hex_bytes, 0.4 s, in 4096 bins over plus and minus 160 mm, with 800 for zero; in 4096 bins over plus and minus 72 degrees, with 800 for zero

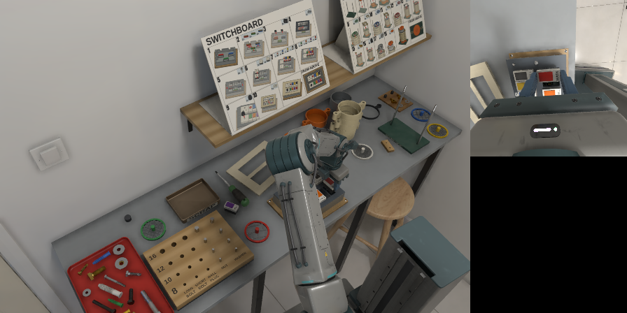R 335 1079 870, 17 98 13, 59 0 -81, 46. Base. Camera 1182, 0 74 68, 100 0 0

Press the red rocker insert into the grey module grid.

7F08217F3800800800AC8800800800
